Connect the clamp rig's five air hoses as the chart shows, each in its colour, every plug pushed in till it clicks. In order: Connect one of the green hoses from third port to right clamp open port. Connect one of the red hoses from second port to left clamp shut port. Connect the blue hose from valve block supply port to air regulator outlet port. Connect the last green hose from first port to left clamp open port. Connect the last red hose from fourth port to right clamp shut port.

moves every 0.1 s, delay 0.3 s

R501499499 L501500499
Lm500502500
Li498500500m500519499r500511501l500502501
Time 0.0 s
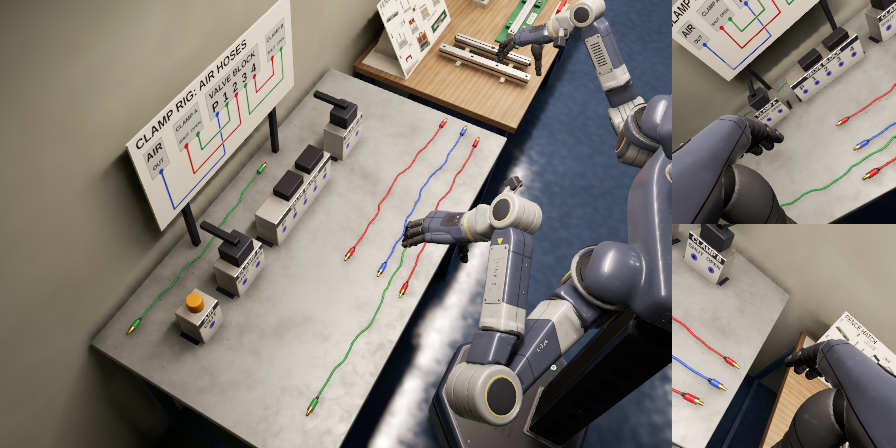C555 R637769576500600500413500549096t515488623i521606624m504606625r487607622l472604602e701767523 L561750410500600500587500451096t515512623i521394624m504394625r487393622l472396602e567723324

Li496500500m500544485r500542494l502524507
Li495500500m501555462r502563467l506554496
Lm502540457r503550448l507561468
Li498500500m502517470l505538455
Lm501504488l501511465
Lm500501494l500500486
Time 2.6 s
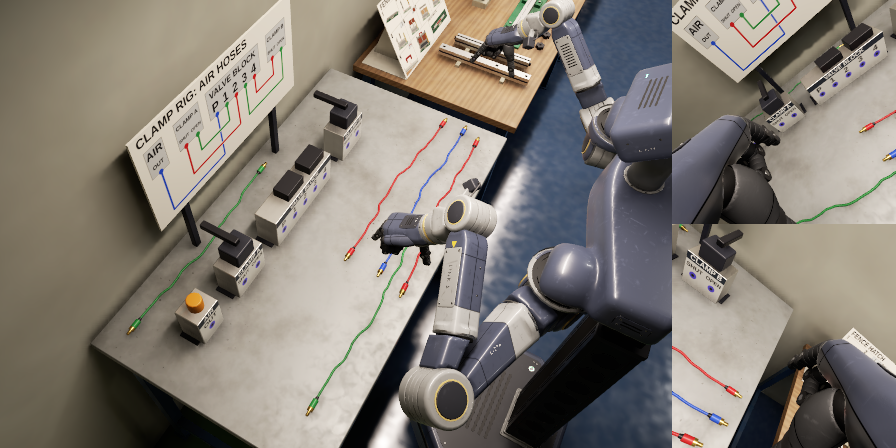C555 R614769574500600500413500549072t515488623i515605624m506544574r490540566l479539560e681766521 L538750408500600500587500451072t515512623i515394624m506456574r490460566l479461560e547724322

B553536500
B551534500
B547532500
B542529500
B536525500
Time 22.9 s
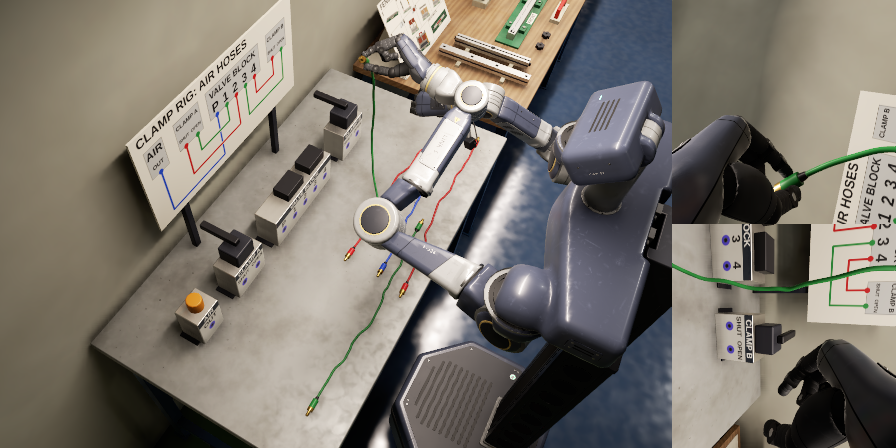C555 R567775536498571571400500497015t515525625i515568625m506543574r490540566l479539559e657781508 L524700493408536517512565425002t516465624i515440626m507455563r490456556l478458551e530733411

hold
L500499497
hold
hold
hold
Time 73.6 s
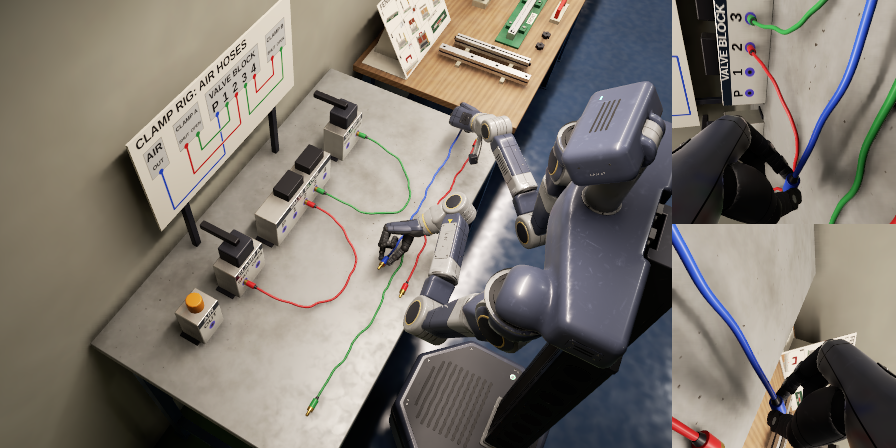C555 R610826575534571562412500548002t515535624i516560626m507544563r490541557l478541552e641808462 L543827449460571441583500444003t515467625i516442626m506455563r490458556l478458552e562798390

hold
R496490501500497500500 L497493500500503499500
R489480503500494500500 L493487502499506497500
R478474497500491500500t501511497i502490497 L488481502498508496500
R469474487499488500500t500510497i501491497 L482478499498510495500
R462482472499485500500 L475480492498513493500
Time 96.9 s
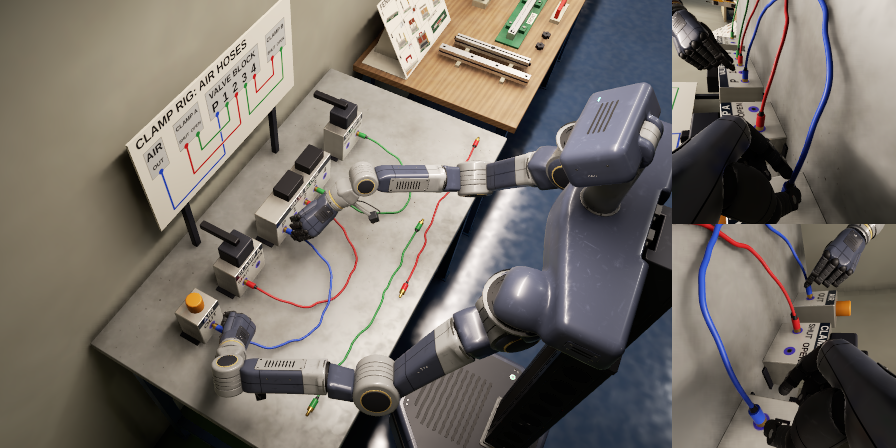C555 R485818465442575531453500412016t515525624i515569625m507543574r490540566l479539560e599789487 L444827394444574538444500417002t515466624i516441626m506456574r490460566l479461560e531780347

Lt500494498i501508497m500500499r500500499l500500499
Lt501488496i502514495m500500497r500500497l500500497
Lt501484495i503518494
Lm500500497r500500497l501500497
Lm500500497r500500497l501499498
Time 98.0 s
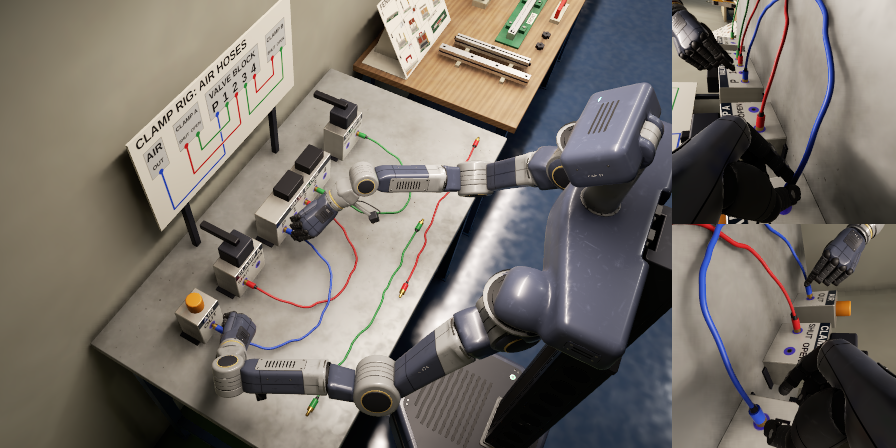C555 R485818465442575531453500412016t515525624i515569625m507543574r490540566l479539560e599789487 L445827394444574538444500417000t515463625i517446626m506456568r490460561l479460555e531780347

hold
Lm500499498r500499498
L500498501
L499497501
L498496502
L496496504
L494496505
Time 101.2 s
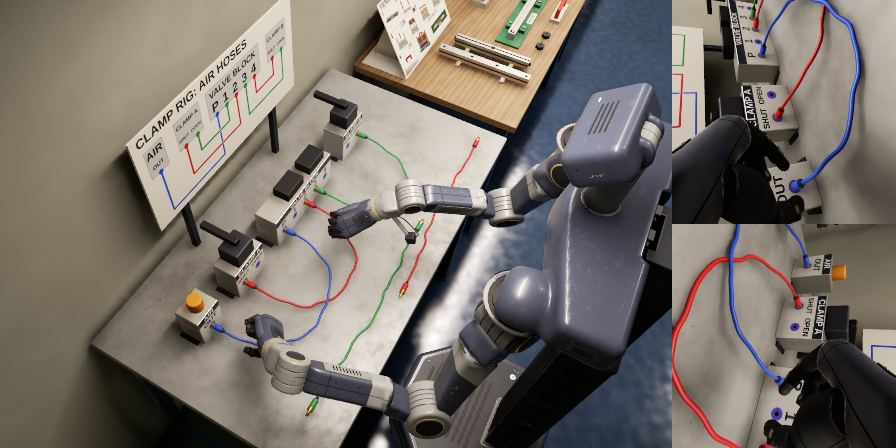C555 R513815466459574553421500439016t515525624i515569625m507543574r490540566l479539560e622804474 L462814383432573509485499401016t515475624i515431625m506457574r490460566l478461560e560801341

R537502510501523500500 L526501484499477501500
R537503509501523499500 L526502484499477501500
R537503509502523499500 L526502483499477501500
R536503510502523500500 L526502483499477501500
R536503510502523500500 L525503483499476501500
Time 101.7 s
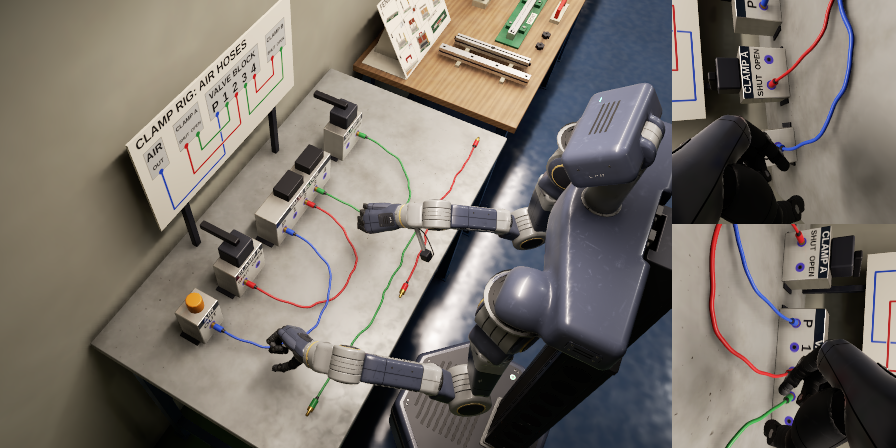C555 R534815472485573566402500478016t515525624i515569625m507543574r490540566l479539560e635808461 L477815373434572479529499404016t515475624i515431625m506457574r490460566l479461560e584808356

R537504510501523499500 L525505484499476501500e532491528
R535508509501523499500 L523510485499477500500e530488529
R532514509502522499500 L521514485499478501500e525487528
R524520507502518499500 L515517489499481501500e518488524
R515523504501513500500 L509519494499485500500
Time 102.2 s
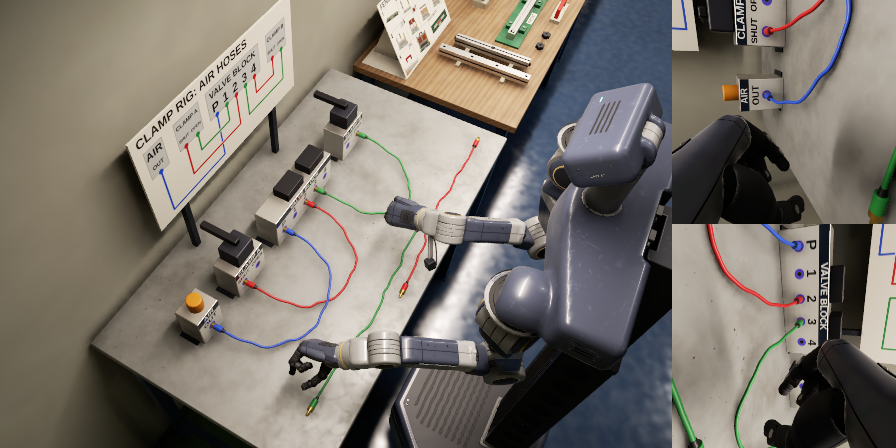C555 R555817478515572568402500522016t515525624i515569625m507543574r490540566l479539560e643809455 L491817362449570451568499427016t515475624i515431625m506457574r490460566l479461560e605806372

R507521502500507500500 L504519497500492500500
R503518500 L502518499
R501510499 L501511500
hold
hold
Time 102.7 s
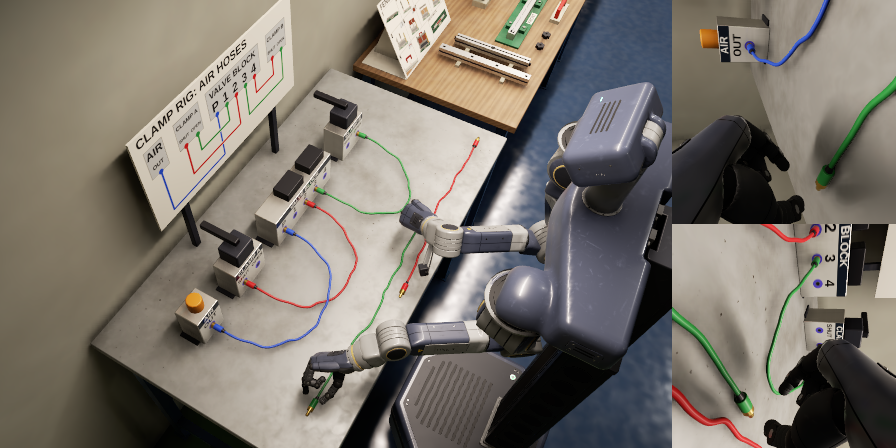C555 R567827481534571561413500549016t515525624i515569625m507543574r490540566l479539560e647808452 L499826357466570437587499452016t515475624i515431625m506457574r490460566l479461560e613800384

hold
hold
hold
R500500499 L500500499
hold
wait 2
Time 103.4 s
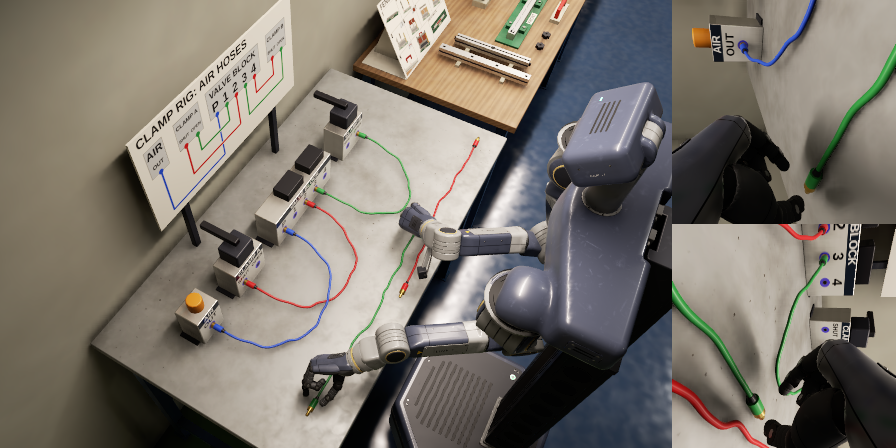C555 R567830481534571561413500549016t515525624i515569625m507543574r490540566l479539560e647808451 L498829357466570437587499451016t515475624i515431625m506457574r490460566l479461560e614800384

R502506500t500501500i500498500 L501507498500499500500t500499500i500501500
R503513500501500500500t501506499i501493499m500500498r500500499l500500499 L501514497501499501500t501494499i501506499m500500499r500500498l500499498
R503514500t501500500i500499500m499500500r500500501l501500500 L500515498t500499500i500501500m500500501r500499500l500500499
R502512499t501505499i501495499m500500499r500500499l500500499 L501513500t500494499i500505499m500500499r500500499l500500499
R501509499t500500501i500499501m500500501r500500501l500500501 L501509500t499500501i499501501m500500501r500500501l500500501
R501505500t500502501i500497501 L501505500t500498501i500503501
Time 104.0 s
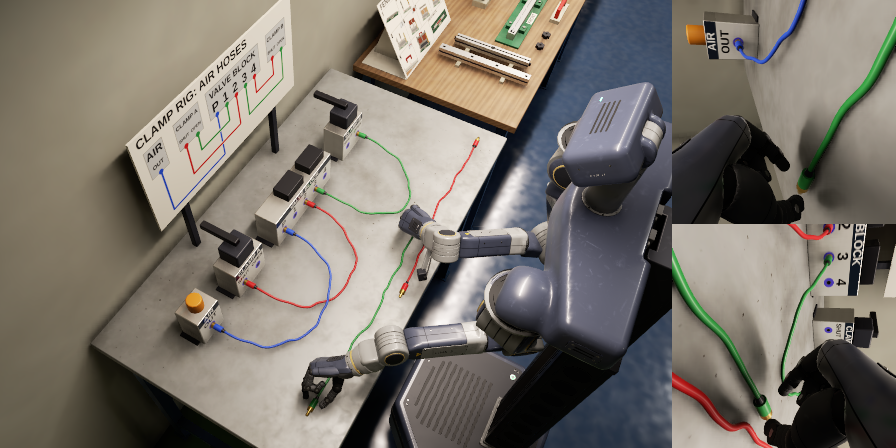C555 R567833481535571562413500549013t515527624i515567625m507544574r490540566l479539559e648808451 L498832356466570437588500452014t515473624i515432625m506457573r490460566l479461559e614800384

Rt502502501i500497501 Lt500498501i500503501
Rt502504501i500494500 L501502500t501496500i501505500
Rt503505500i501493499 Lt501494500i501507500
Rt503506500i501493500 Lt501494500i501508500
Rt502502500 Lt500495500i501509499
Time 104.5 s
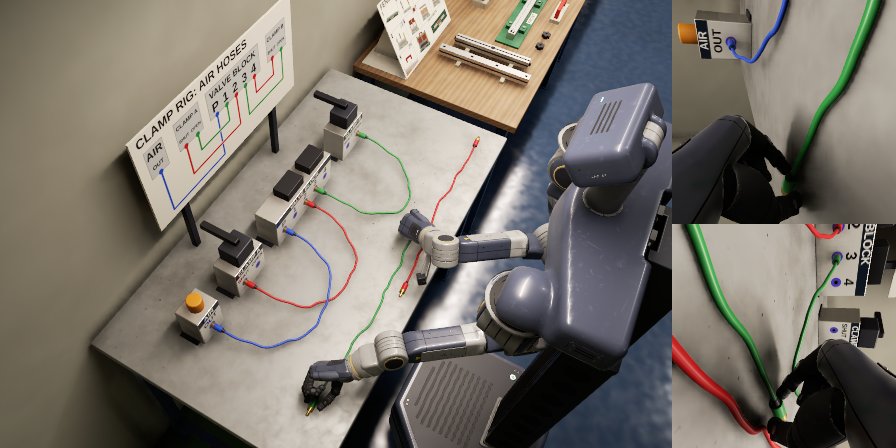C555 R568836480534570562413499549009t512529624i516563626m506543574r490540566l478539560e649807450 L498836356465570438588501452009t514470625i515436626m506457574r490460566l479461560e614800384

Rt501508497i501492497m500500499r500500499l500500499 Lt501495498i502508497
R502501500t502515495i502486494m500500497r500500497l501500497 L502502499t502489496i503515495m500500498r500500498l500500498
R502500500t503520493i504481491 L502500499t503482493i504521492m500500497r500500497
R501496500m500500497r500500497l501501497 L502496500t502481493i504521492m500500497r500500497l501500497
R501490499m500500497r500500497l501501497 L501491500i503521491m500500497r500500497
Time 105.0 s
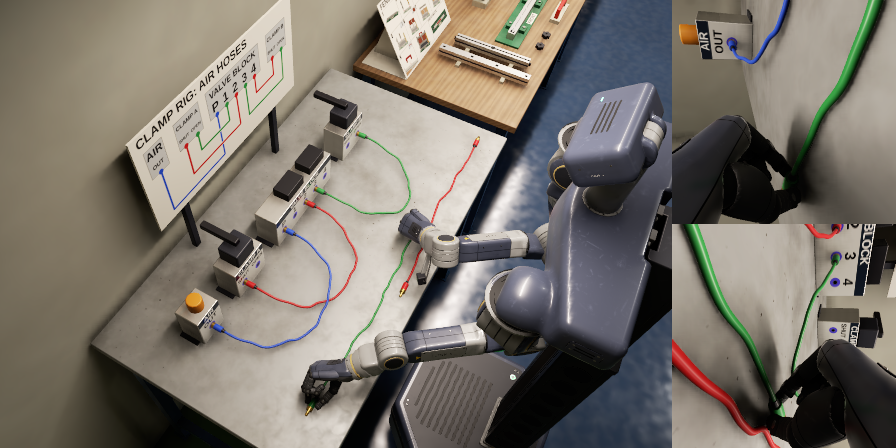C555 R567836481534570562413499549004t514532625i516558627m506543574r490540566l478539560e649807450 L498836356465570438588501452003t514466625i515439627m506457574r490460566l479461560e614800384

R501479499t503516495i501484494m500500497 L501479499t501484495i501519493m500500497r500500497l501499498e497501500
R501472500t503511497i499490497m500500497r500500497l500500498 L501471499t502490497i500513496m500500497r500500497l501499498e496502499
R501481500t503509498i498492498m500500497l500500498 L501480500t502491497i502510497m500500497r500500497l500500498e496502498
R501493500m500500497r500501497l500500498 Lm500500497r500500497l500500498
Ri501491497m500500497l500501498 Lt501490497m500500497l500500498
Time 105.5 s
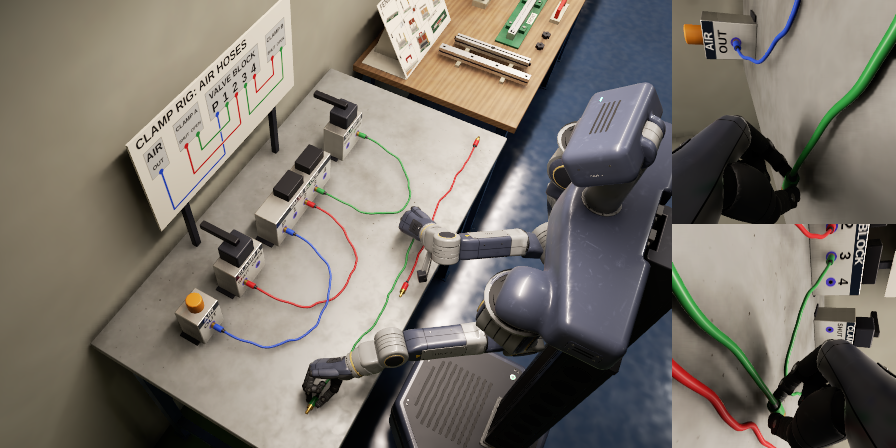C555 R568831481534570562413499549002t513533624i519557625m506544569r490540561l479540555e649808451 L498831356466570438588500452001t514465624i516441626m506457570r490460562l479460556e614800384

Rr500501498 Lm500500497r500499498l500499498
L501500499
Rm500501499r500501499l500501499
R499496500500498500500 L499496500500502499500m500499499r499499499l500499499
R497491502500495500500 L496490502500505499500
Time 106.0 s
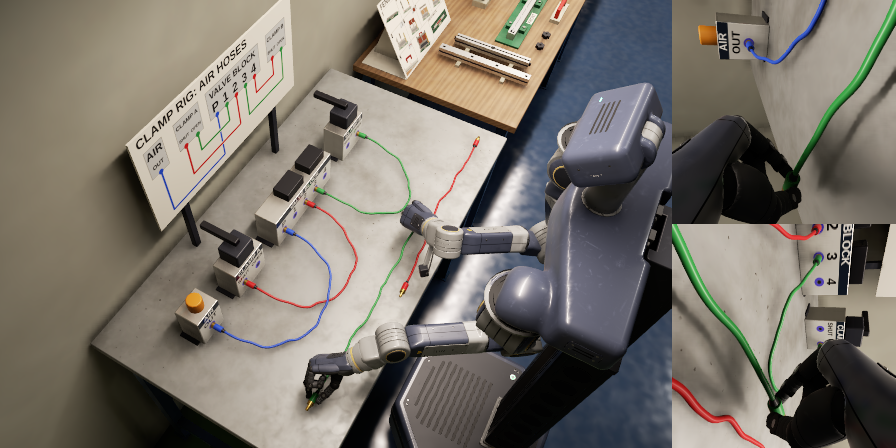C555 R568827481535571562413500549003t515533625i516558626m507544564r490541558l478541552e647808452 L498827356466570438588500452002t515466624i516441626m506457565r490460558l479460553e613801384

R493486503500490500500r500501499 L493484506500509500500
R488481504499486499500 L490479511500514500500r500498499
R481479503499483500500 L488478519501518499500
R474482501499480500500t501511497i502490497m500500499 L488482529501520499500t501488497
R470488499500478500500t501513496i502488496 L489489535500521499500t502487496i502513496
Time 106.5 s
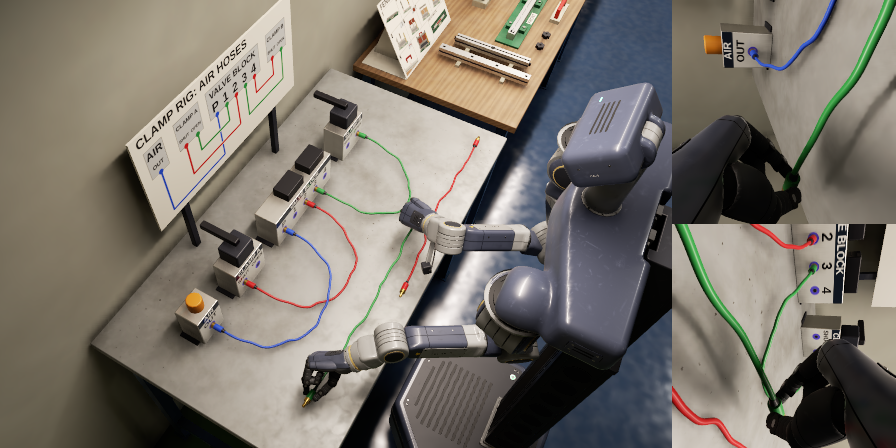C555 R565823482529570565409500542003t515533625i516558626m507545563r490542557l478542551e648808451 L496823358462570440584500446003t515466624i516441626m507456563r490458557l478458551e611803380

R468492497500478500500t501514496i502486495 L491495538500521499500t501489497i501511497m500499499
R467496495499478500500t502516495i502484494 L493498539501521499500t502487496i502513496
R467499494499478500500t502518494i503483493 L494499539501522500500t502485495i502515494
R467500493499478501500t503519493i504481492 L494500539501522499500t502483494i502517493
R466501493499478501500 L494500539501521499500t503481493i503518493
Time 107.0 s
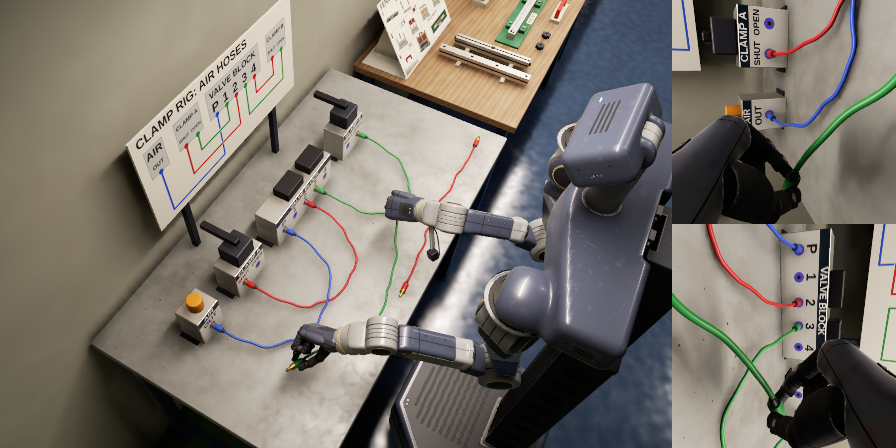C555 R550815482504571570400501505003t514533624i516558626m507545563r490543556l478542551e643808454 L489815375444571459558498418003t515465625i516441626m507455563r490457556l478458551e600807367

R466501493499478500500i502482492e482497520 L493500539501521499500t503480492i504520492
R466501494498478500500 L493500539501521499500
R467501495498478500500 L493500539501521499500t502481493e461494478
R467501494499478500500 L493500538501522499500
R466502494499478500500 L492500537501522500500
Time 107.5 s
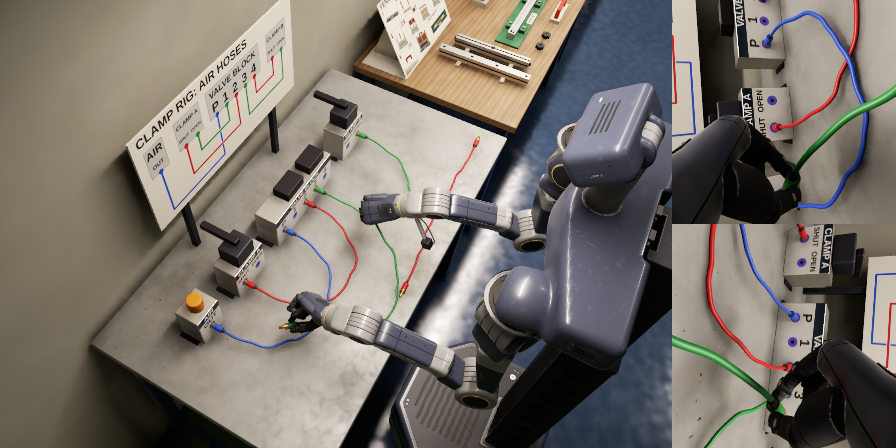C555 R529815478476572565407502463002t513534624i519557626m507545563r490543556l478542551e635808462 L484815398433573485520498402002t516465624i517441626m507455562r490457556l478458551e586808357

R466504495498478500500 L492501539501521500500
R467507498498478499500 L490504538501521499500
R468511502499478499500 L486508535500522499500t505481494
R471514505499481500500 L483513530501518499500
R476517507499486500500 L482516523501512500500
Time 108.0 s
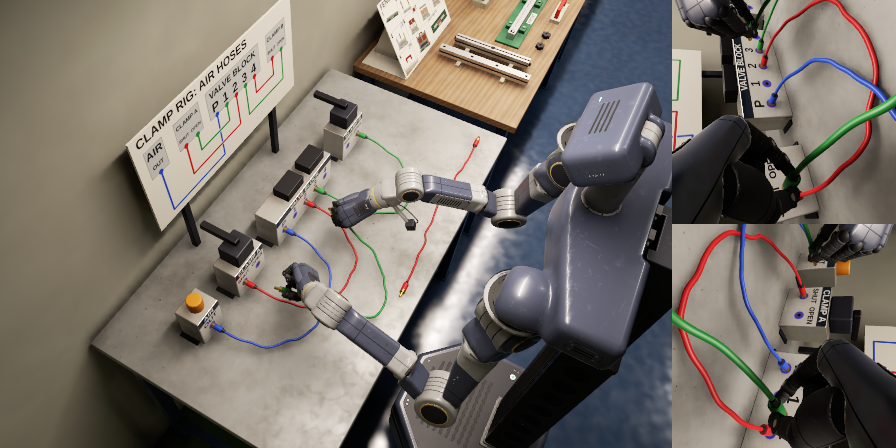C555 R509816475452573548430501429002t513534624i516557625m507545563r490543556l478542551e622803477 L479816421434574513479499402002t514465624i519441626m507455562r490457556l478458551e563803348

R482517507499491500500t505519494i503482493 L485516515501507500500
R488514505 L489514508
R494509504t505516495i503485495 L493509504t505483494i500518493
R499504501t504514495i503486495r499501499 Lt504489497i498512496
Rt502508497i501491497 L501500500t504491497i499510497
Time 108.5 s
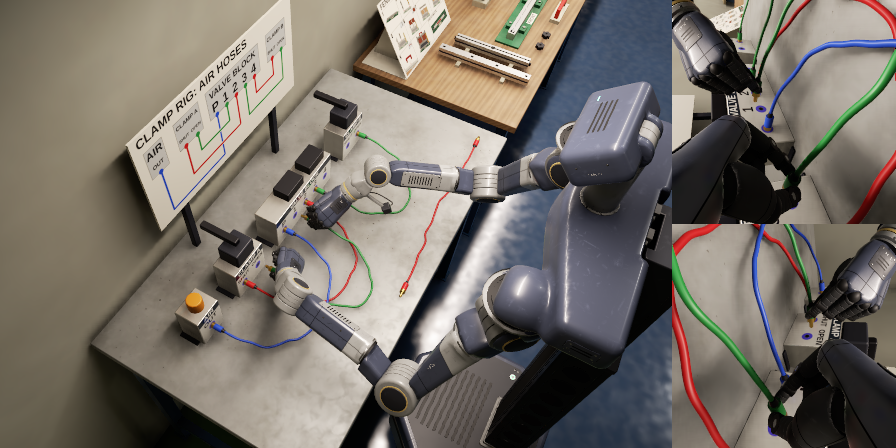C555 R493824477441574531455501411002t514534624i516557625m507545563r490543556l478542551e609794487 L471824436442575532452500412002t515465625i519441626m507455562r490457556l478458551e544794351

Lt502490497i500510497
Lt500490497
Ri501492497 Li501510497
hold
hold
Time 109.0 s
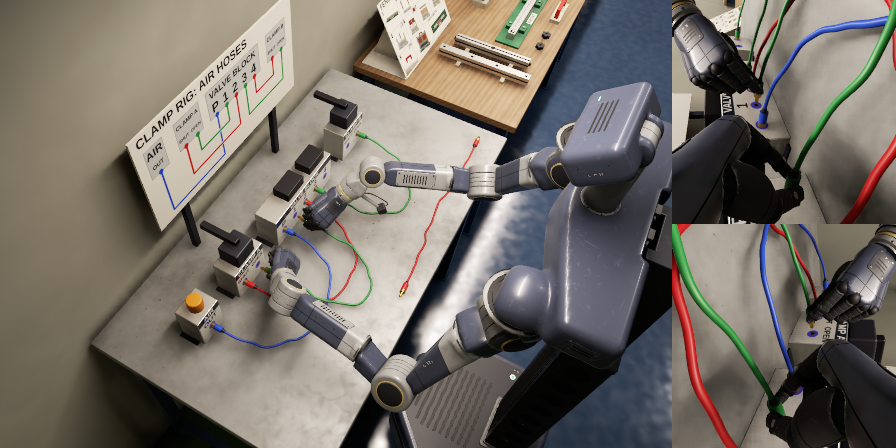C555 R491826478440574531455501411003t516533624i516558626m507545562r490543556l478542551e607793487 L468826438442575532452500412003t518465625i516441626m507455562r490457556l478458551e543793352

hold
R500499500 L500499501500504501500
R499499501499499499500 L498499501501507502500
R498498502 L498499501501507502500t499490497
L498499501500505501500
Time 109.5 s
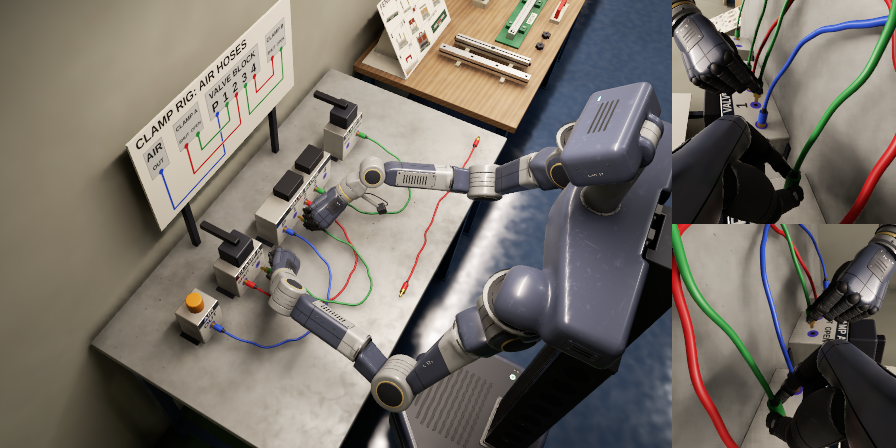C555 R491827478440574531455501411003t516533624i516558625m507545563r490543556l478542551e607793487 L468827438442575533451500413003t518465625i515441626m507455562r490457556l478458551e543793352

R500499500 L499498501500503500500
Rt500510498 L501498500
hold
hold
hold
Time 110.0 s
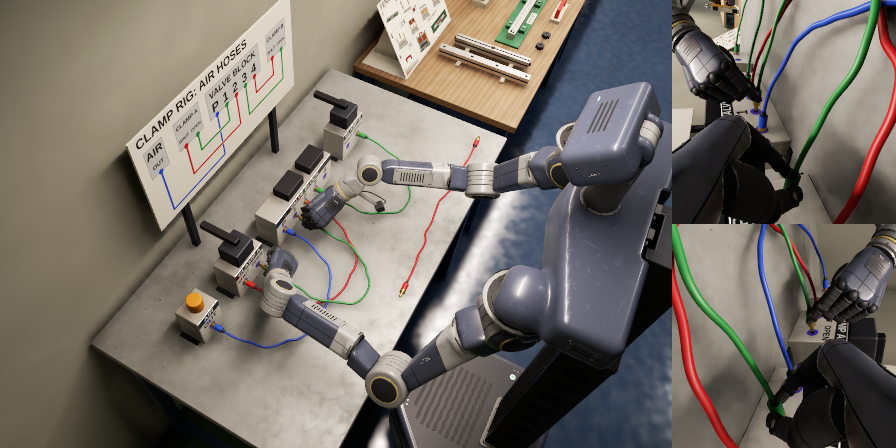C555 R489826478441575529456500410003t516533624i516558625m507545563r490543556l478542551e606792488 L467826439444573539443500418003t517465625i515440626m507455562r490457556l478458551e540791354

Lt499490497
R502499500
hold
hold
hold
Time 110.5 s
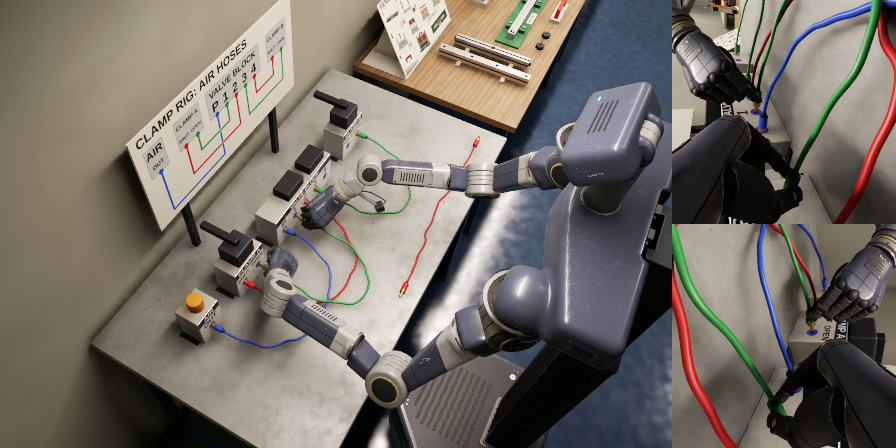C555 R489826478441575529456500410003t515533625i516558626m507545563r490543556l478542551e606792488 L467826438444573539443500418003t516465625i515440626m507455562r490457556l478458551e540791354

hold
hold
R501500500499502499500 L501499501500497500500
R500500500499505499500 L500499501500495500500
R499499501 L499499501
R498499501 L498499502500499500500t499490497
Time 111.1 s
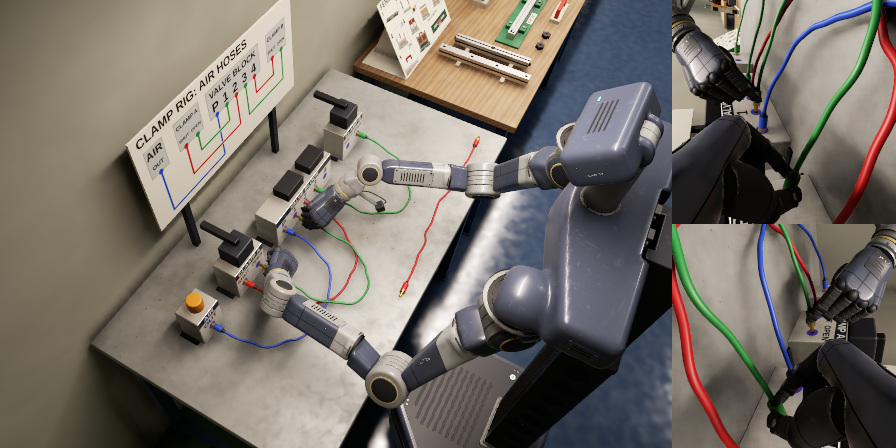C555 R490826478441575529455500410003t515533625i516558626m507545563r490543556l478542551e606792488 L467826439444573538443500418003t516465625i515440626m507455562r490457556l478458551e540791354

R497499502 L497499502
R497499502 L497499502
hold
Rt500510497i501490497 Lt499489496i502513496
Rt500512496i502488496 Lt499487496i503515495
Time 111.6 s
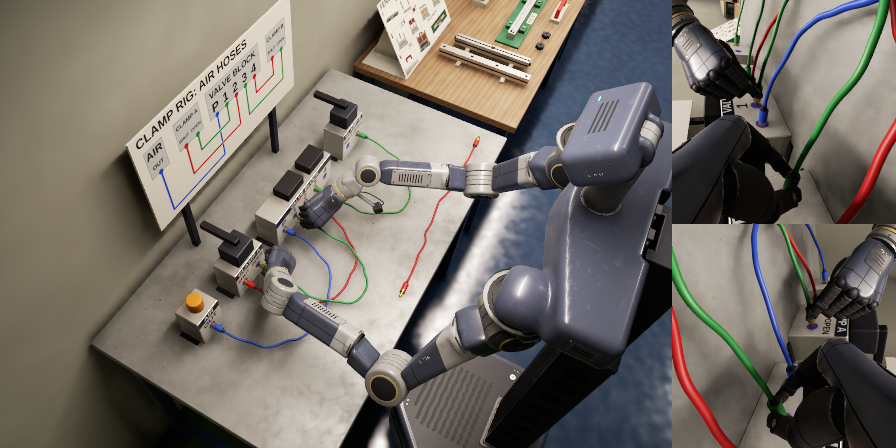C555 R488827479443576531452500412003t515533625i516558626m507545563r490543556l478542551e605791488 L466827439443574536447500415003t516465625i515440626m507455562r490457556l478458551e539791354

Rt500514495i502486495 Lt499485495i503517494
Rt501517494i503484494 Lt499482494i503519493
R499499502t501518494i503482493 L499500501t500480493i503520492
R498499503t501519493i503481492 L497500502
R497500504i503481493 L496499502t500481493
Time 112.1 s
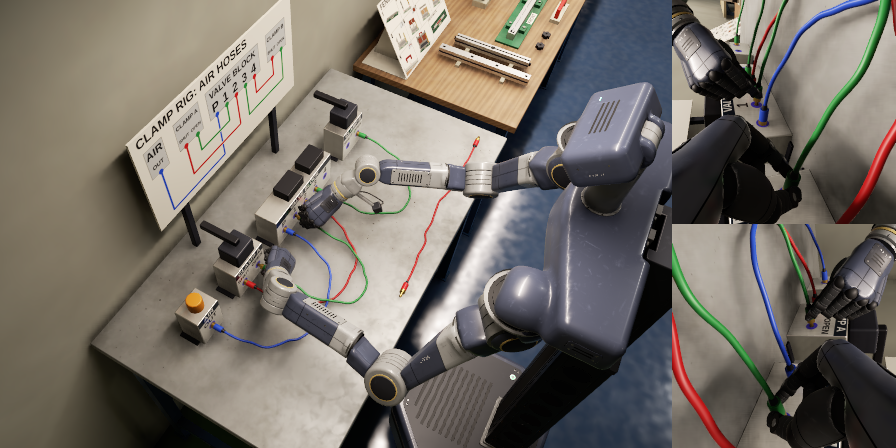C555 R488827479443576531452500412002t515534624i516558626m507545562r490543556l478542551e604791488 L465826439443574536447500415002t516465624i516441626m507455562r490457556l478458551e539790355

R496500504 L496499502
R496499504 L495500503
R496499505 L494500503
R497500504
hold
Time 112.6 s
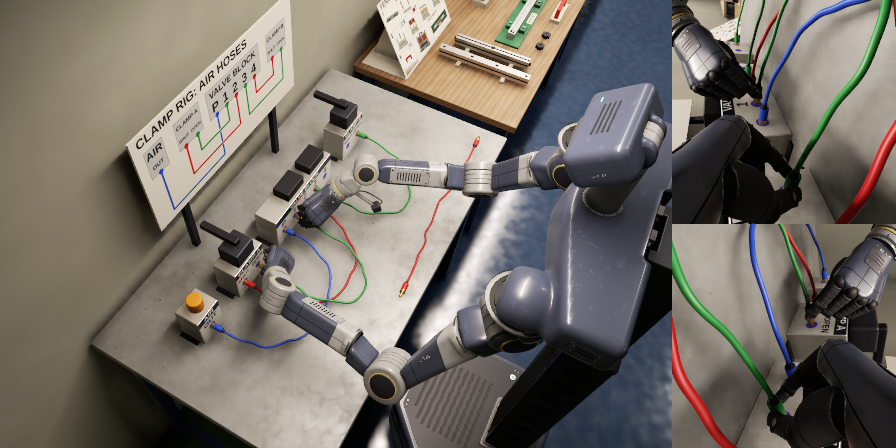C555 R487826480443576531452500412002t515535624i516558626m507545562r490543556l478542551e603790488 L465827440443574536447500415002t516465624i516441626m507455562r490457556l478458551e538790355

hold
R499499502t500514496i502486495 L498499501t499486495i502515495
R500499501t500505499i501495499 L499499501t500495499i501505499
R500499501t500499500i500501500 L499499500t500501500i500499500
R502499500t500498500i500502500 L501499500t500502500i500498500
R506500498t500497500i500503500 L505500498t499503500i499497500
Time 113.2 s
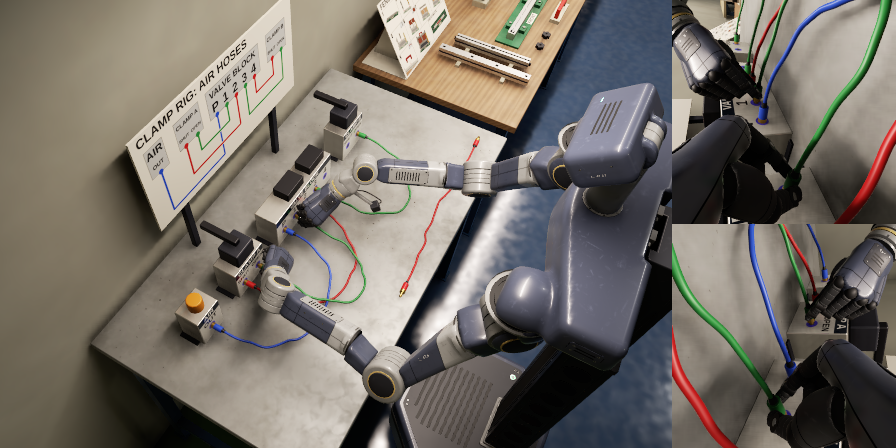C555 R487827480443576531452500412002t515534624i516558626m507545562r490543556l478542551e602790488 L464827440443574536446500416002t516465624i516441626m507455562r490457556l478458551e538789356

R510501495t500501500i500499500 L510500495t500499500i500501500
R511500494t500498500i499502500 L512500494t500503500i500496500m500500501
R510499495t500505500i500494499m500499512r501497510l501497509 L511499495t499494499i501507499m500502512r500503510l501503508
R506500497t500506500i501492499 L507500497i500509499
R503500499t500505500r500498508 L503500499t499494500i500508499e498499497
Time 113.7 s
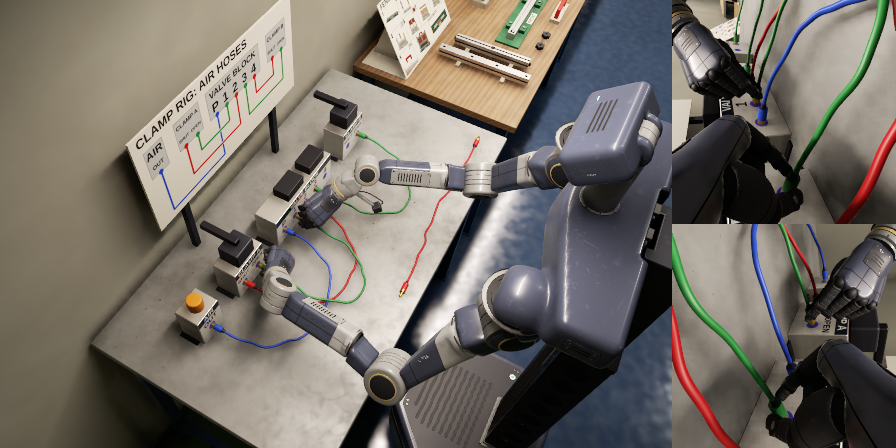C555 R488827479443576531452500412006t515532624i516561626m507545562r490543556l478542551e605791488 L466827439443574536447500415007t516468625i516438627m507455562r490457556l478458551e540791354

Rt500505500i501495500 Lt499496500i500505499l500500502
Rt500504499i501496499l500501500 Lt500495499i501507498
Rt501511497i502490497m500500498r500500498l500501498 Lt500490497i502513496m500500497r500500498l500499498
Rt501517494i502484494m500500497r500500497l501500497 Lt501485494i503518493r500500497l501500497
Rt501517494i502483493m500500497r500500497l501500497 Lm500500497r500500497l501500497
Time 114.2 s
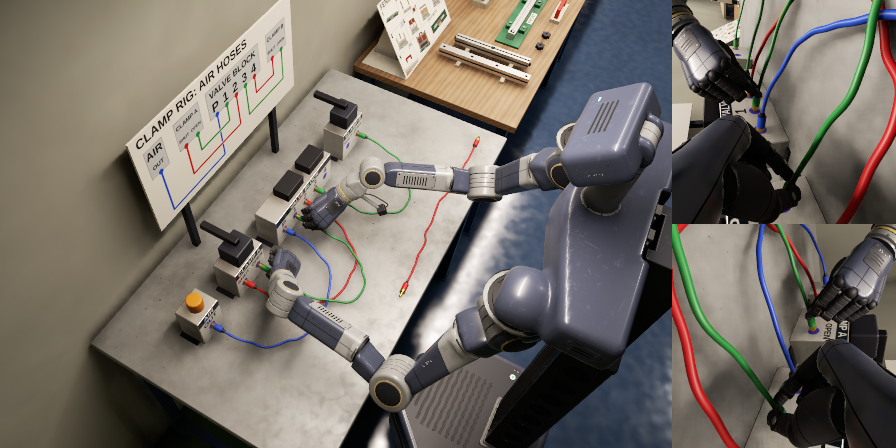C555 R491827478443576531452500412000t515536625i516555626m507544574r490540566l479539560e607793487 L469827438443574536447500415000t515464625i516444626m507457574r490460566l479461559e542792352

Rm500500497r500500497 L501500500m500500497r500500497l501499497
Rm500500497r500500497l501500497 Lm500500497r500500497l500500498
Rm500500497 Lm500500497r500500497l500500498
Rm500500497r500500497l500500498 L501499500m500500497r500500497l500500498
R500498500m500500497r500501497l500500498 L500498501
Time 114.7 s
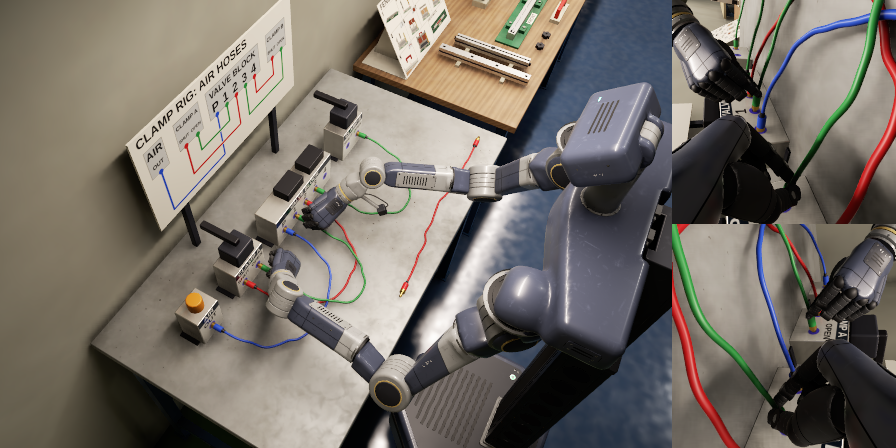C555 R491827478443576531452500412000t515537625i516554626m507544571r490540562l479539557e607793487 L469827438443574536447500415000t516464624i516446626m507457570r490460562l479461556e542792352

R498497501 L499497502i503516494m500500497r500499498l500499498
R496497502m500500497r500501498l500501498 L497497502
R495498504 L495497503
R493498506 L493498504m500499498r500499499l500499499
R492498507m500501498r500501499l500501499 L491499504
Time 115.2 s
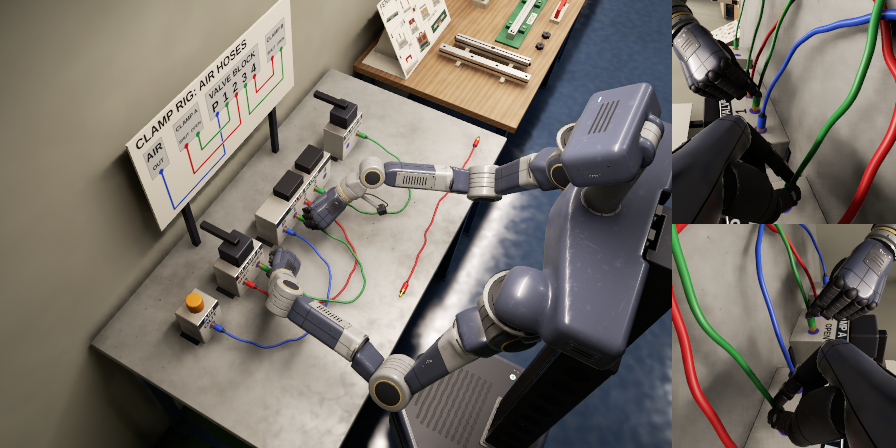C555 R491827478443576531452500412000t515537625i516554626m507544566r490540558l479539553e607793487 L469827438443574536447500415000t516464624i516446626m507456566r490460558l479460553e541792352

R490498508 L489499505
R489499510 L488499506m500499499r499499499
R488498511r499502499l500501500 L486499505
R488499510 L485499505
R489498510 L488500505
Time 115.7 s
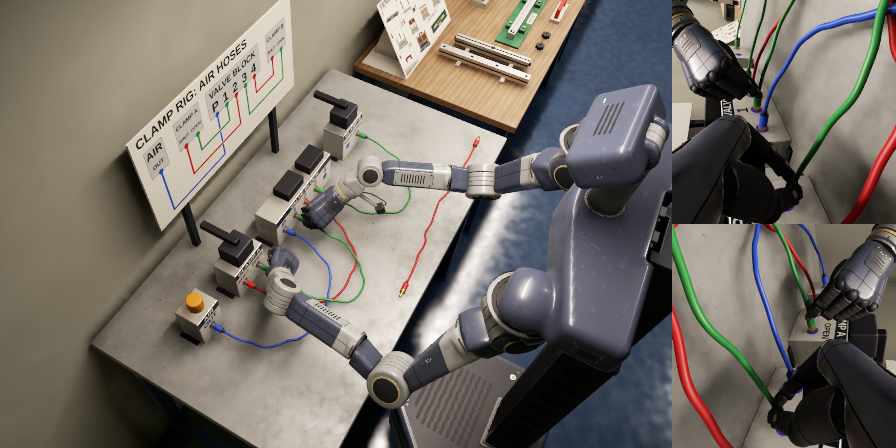C555 R490826478444577530453500412000t515537625i516554626m507545563r490541556l478541551e604791488 L468826439444574536446500416000t518464624i517446626m507455563r490458557l478459551e539790354

hold
hold
R492499507t501514495i503486495m500500501r500500501 L492500503t497487496i501514495m500501501
R495499504t500504498i501497498m500500502r500500503l500499501 L495500502t497496498i500502498m500501505r500502502l500501501
R498499503t499493500i499510500m500499506r500498507l501499504 L498500501t496507500i498490499m500501508r500502507l501502506
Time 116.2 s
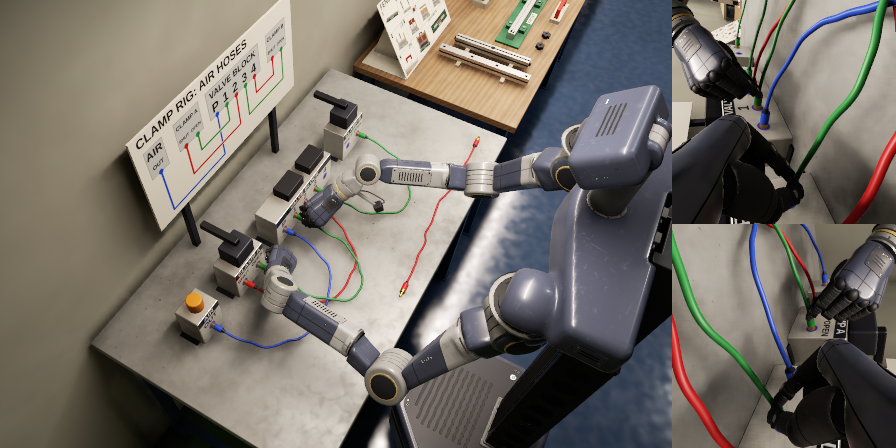C555 R489826479444577530453500412000t516537625i516554626m507545563r490543556l478542551e603790488 L466826440444575536446500416000t519464624i518446626m507455562r490458556l478459551e537789355

R501498500t498489500i498514500m500497509r500497508l501498505 L501498499t496511500i498486499m500499508r500501509l501502508
R508490496t497488500i498515500m500499505r500498506 L508490496t496512501i498485500m500500504r500500506
R518481492500501500500i499508500m499500502r500499503 L518482492500499500500i499492500m500500502
R532473494501505500500t500498500i500502500m499500502r500500502l500500502 L525477491500493500500t499502500m499500502r500500501l500500501
R543471501501511500500i500499500m500500502 L530479493500487501500i500501500
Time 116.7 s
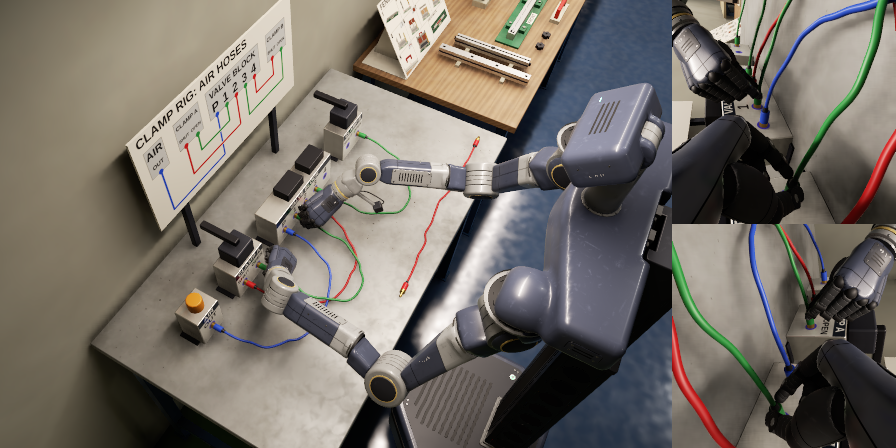C555 R488826479443576531452500412006t516531624i516562626m507543569r490541562l478540555e604791488 L466826440443574536447500415007t517469624i516439625m507456570r490460563l479461556e539791354

R550481516501516500500m500500502l500500502 L533483497500481501500t500499500m500500501
R555492530501519500500m500501502 L534487502499477501500m500501501
R556499538501520500500 L534491506499475501500
R555502540501521500500 L536495508500475501500
R554502540501521500500l501499501 L536498508500475501500
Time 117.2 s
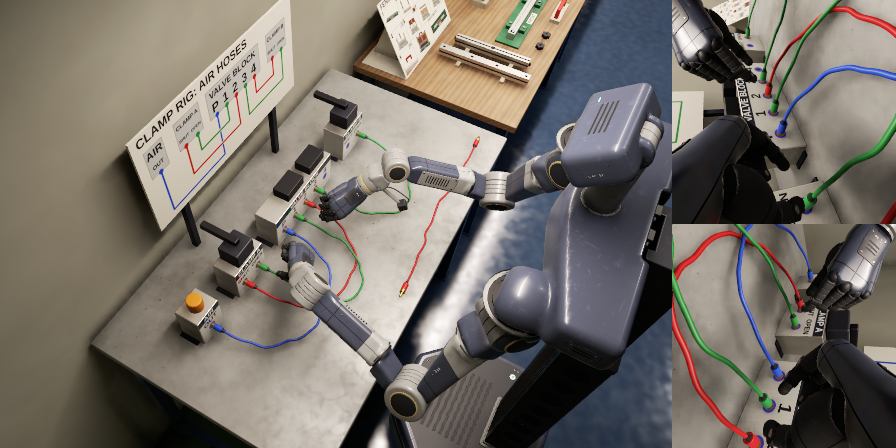C555 R507814480448575540439501420016t515525624i515569626m506543573r490540566l478540558e619800484 L479816436437573525463499407017t515476624i515431625m506455573r490460566l478461559e552799349

R555502540502520499500 L536499508499475501500
R555502540502520499500 L535499509499475501500
R555503540502520500500 L534500509500475501500
R554503541502520500500 L534500509500474501500
R554503541501520499500 L534499509499474501500
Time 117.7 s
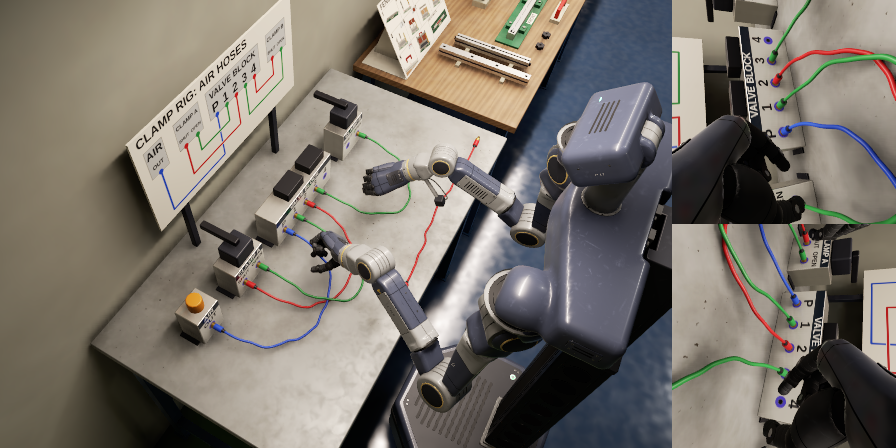C555 R538814503466574558414501449016t515525624i515569626m506544574r490540566l479539560e639808462 L498813439432573492510498400016t515475625i515432625m506456574r490460566l478461559e570806357

R555503541501521499500 L533499509499475502500
R555502540502521500500 L533500508500475502500
R554502540502520500500 L534500507500475501500
R552502539501519500500 L533499505500476501500
R542501531501515500500 L526500502500480500500
